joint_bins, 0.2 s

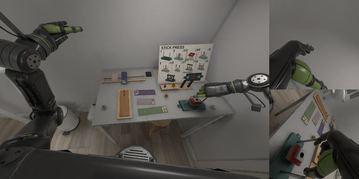R joints 60 78 -66 92 124 -64 -105, 454 -370 121, 40 6 -91, -15 99 0, 45, tips 14 6 124, 15 88 125, 7 43 69, -10 40 60, -22 40 54. L joints 39 35 8 137 25 -88 111, 492 298 458, 85 -53 -5, -53 -85 4, 96, tips 15 12 123, 21 -106 124, 4 -106 125, -13 -107 122, -28 -104 102. Torso joints 463. Base. Camera 98 6 576, 63 6 -77, 10 -100 0

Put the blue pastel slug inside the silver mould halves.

152 122 118 129 124 123 145 119 128 128 128 128 128 128 128 128 129 128 128 128 128 128 129 127 128 128 128 128 129 128 255 128 128 128 128 128 128 128 128 128 128 128 128 128 128 128 129 128 128 128
